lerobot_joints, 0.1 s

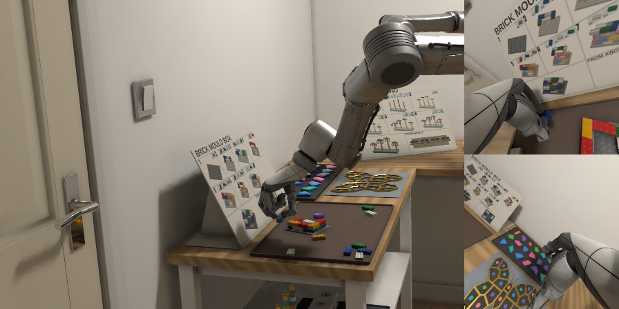R joints 34 103 -27 112 -93 58 -149, 526 -421 297, 0 0 -100, 100 0 0, 104, tips 9 -10 133, 25 112 135, 7 113 135, -11 113 131. L joints 91 43 -120 98 42 -52 121, 732 161 62, 2 -2 -100, -96 -28 -2, 2, tips 18 -38 122, 19 -64 123, 7 -48 72, -10 -45 63. Torso joints 722. Camera 469 1637 528, 24 -95 -19, -97 -23 -6
{"right_j1.pos": 34.3, "right_j2.pos": 103.0, "right_j3.pos": -26.7, "right_j4.pos": 112.2, "right_j5.pos": -92.6, "right_j6.pos": 58.1, "right_j7.pos": -149.4, "right_grip.pos": 100, "right_thumb_x.pos": 8.8, "right_thumb_y.pos": -10.0, "right_thumb_z.pos": 133.1, "right_index_x.pos": 24.9, "right_index_y.pos": 112.3, "right_index_z.pos": 134.9, "right_middle_x.pos": 6.5, "right_middle_y.pos": 112.7, "right_middle_z.pos": 135.3, "right_ring_x.pos": -11.4, "right_ring_y.pos": 113.1, "right_ring_z.pos": 131.3, "left_j1.pos": 91.1, "left_j2.pos": 43.3, "left_j3.pos": -120.2, "left_j4.pos": 98.0, "left_j5.pos": 42.4, "left_j6.pos": -51.5, "left_j7.pos": 120.9, "left_grip.pos": 2, "left_thumb_x.pos": 17.6, "left_thumb_y.pos": -38.0, "left_thumb_z.pos": 121.8, "left_index_x.pos": 18.7, "left_index_y.pos": -64.1, "left_index_z.pos": 123.0, "left_middle_x.pos": 7.3, "left_middle_y.pos": -47.9, "left_middle_z.pos": 71.8, "left_ring_x.pos": -10.4, "left_ring_y.pos": -44.7, "left_ring_z.pos": 63.3, "t1.pos": 722.3}

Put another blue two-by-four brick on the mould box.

{"right_j1.pos": 34.3, "right_j2.pos": 103.0, "right_j3.pos": -26.7, "right_j4.pos": 112.2, "right_j5.pos": -92.6, "right_j6.pos": 58.2, "right_j7.pos": -149.4, "right_grip.pos": 100, "right_thumb_x.pos": 8.8, "right_thumb_y.pos": -9.9, "right_thumb_z.pos": 133.1, "right_index_x.pos": 24.9, "right_index_y.pos": 112.2, "right_index_z.pos": 134.9, "right_middle_x.pos": 6.5, "right_middle_y.pos": 112.7, "right_middle_z.pos": 135.4, "right_ring_x.pos": -11.4, "right_ring_y.pos": 113.0, "right_ring_z.pos": 131.4, "left_j1.pos": 92.7, "left_j2.pos": 36.8, "left_j3.pos": -117.4, "left_j4.pos": 100.0, "left_j5.pos": 51.7, "left_j6.pos": -67.0, "left_j7.pos": 135.2, "left_grip.pos": 0, "left_thumb_x.pos": 17.6, "left_thumb_y.pos": -40.3, "left_thumb_z.pos": 120.9, "left_index_x.pos": 18.8, "left_index_y.pos": -61.8, "left_index_z.pos": 122.1, "left_middle_x.pos": 7.3, "left_middle_y.pos": -47.4, "left_middle_z.pos": 71.9, "left_ring_x.pos": -10.4, "left_ring_y.pos": -44.7, "left_ring_z.pos": 63.8, "t1.pos": 722.2}
